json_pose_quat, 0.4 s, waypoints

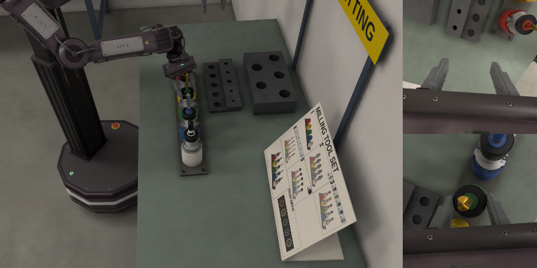R 510 52 160, 41 -22 -89, -45 -89 1, 49. L 453 360 316, 0 0 -100, -66 -76 0, 65. Base. Camera 1076 -815 1174, -32 55 -78, 87 49 -1
{"right": {"position": [0.510, 0.052, 0.160], "rotation": [0.060, 0.945, -0.226, 0.230], "gripper": 0.049}, "left": {"position": [0.453, 0.360, 0.316], "rotation": [0.001, -0.937, 0.350, -0.002], "gripper": 0.065}, "base": [0.000, 0.000, 0.000]}

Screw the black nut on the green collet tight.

{"right": {"position": [0.510, 0.055, 0.159], "rotation": [0.091, 0.899, -0.367, 0.222], "gripper": 0.059}, "left": {"position": [0.454, 0.361, 0.315], "rotation": [0.001, -0.937, 0.350, -0.001]}}
